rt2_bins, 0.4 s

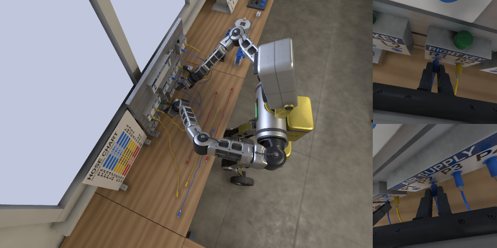R 552 -269 79, 70 15 -70, -24 -87 -43, 12. L 602 -87 79, 60 -16 -78, -26 -97 0, 12. Base. Camera 330 456 1155, 11 -39 -91, -99 -14 -6

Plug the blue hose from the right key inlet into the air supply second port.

0 136 126 128 128 128 129 255 137 126 128 128 128 128 254 128 128 128
